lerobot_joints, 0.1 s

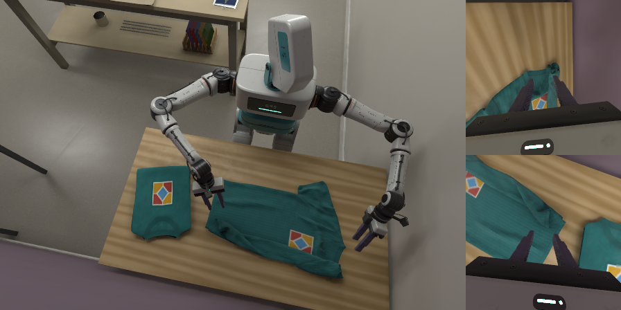R joints 104 43 -107 96 94 -59 35, 567 -153 126, 31 25 -92, 34 -93 -14, 50. L joints 98 74 -100 81 99 -54 91, 597 475 136, 55 -16 -82, 83 -2 56, 51. Torso joints 322. Base. Camera 825 -18 1384, -38 -8 -92, -21 98 0
{"right_j1.pos": 104.4, "right_j2.pos": 42.7, "right_j3.pos": -106.8, "right_j4.pos": 96.0, "right_j5.pos": 94.3, "right_j6.pos": -59.1, "right_j7.pos": 34.6, "right_grip.pos": 39, "left_j1.pos": 98.1, "left_j2.pos": 73.6, "left_j3.pos": -100.1, "left_j4.pos": 81.1, "left_j5.pos": 98.6, "left_j6.pos": -53.8, "left_j7.pos": 91.2, "left_grip.pos": 40, "t1.pos": 322.1, "forward.pos": 0.0, "left.pos": 0.0, "turn_left.pos": 0.0}

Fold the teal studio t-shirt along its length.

{"right_j1.pos": 104.3, "right_j2.pos": 41.8, "right_j3.pos": -105.6, "right_j4.pos": 94.0, "right_j5.pos": 97.9, "right_j6.pos": -63.1, "right_j7.pos": 24.3, "right_grip.pos": 41, "left_j1.pos": 100.7, "left_j2.pos": 72.2, "left_j3.pos": -99.7, "left_j4.pos": 80.4, "left_j5.pos": 97.8, "left_j6.pos": -62.3, "left_j7.pos": 93.5, "left_grip.pos": 42, "t1.pos": 322.1, "forward.pos": -0.1, "left.pos": 0.0, "turn_left.pos": 0.0}
